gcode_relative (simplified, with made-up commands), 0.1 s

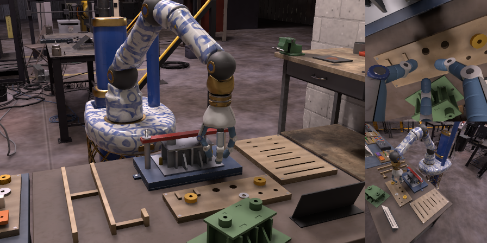R 574 151 946, -1 0 -100, 76 65 -1, 32, tips 0 -24 146, 21 12 147, -21 12 147. Base. Camera 1465 -283 1388, -89 33 -33, 35 94 0

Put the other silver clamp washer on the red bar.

G91 G1 X15.4 Y12.9 Z-11.4 A0.0 B0.0 C0.0 S33.1
